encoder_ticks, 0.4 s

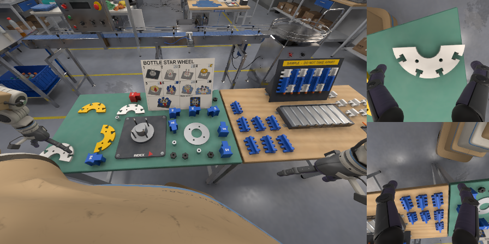R joints 110 58 -115 129 -77 2 58, 294 -345 172, 0 0 -100, -18 98 0, 126, tips 0 -74 146, 0 74 147. L joints 77 79 -128 48 -59 27 -17, 125 714 41, -21 -3 -98, -13 99 0, 126, tips 0 93 133, 0 -93 134. Torso joints 582. Base. Head 17 54. Camera 85 24 621, 55 17 -81, 30 -96 0
3296,2713,737,3514,1173,2075,2707,126,0,-74,146,0,74,147,2919,2947,593,2596,1377,2350,1859,126,0,93,133,0,-93,134,582,0,0,2048,2243,2667

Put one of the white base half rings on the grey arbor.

3296,2712,737,3514,1173,2075,2708,126,0,-74,146,0,74,147,2908,2947,592,2591,1385,2353,1866,126,0,93,133,0,-93,134,582,0,0,2048,2243,2667
